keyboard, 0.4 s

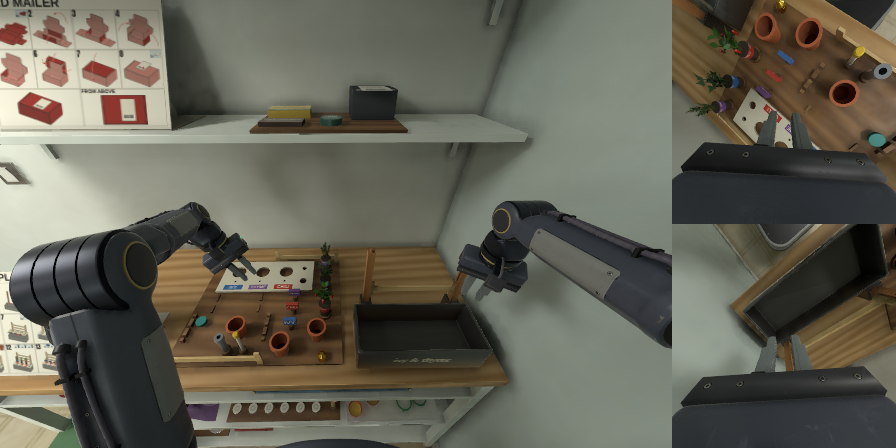R 322 440 335, 2 99 10, -87 -4 50, 21. L -265 517 460, 42 91 3, -77 38 -51, 20. Base. Camera 719, 0 59 81, 100 0 0

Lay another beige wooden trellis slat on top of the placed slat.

R> d16 r27 s57 i2 q27 l1 L> d52 f45 w84 k6 q17 l10
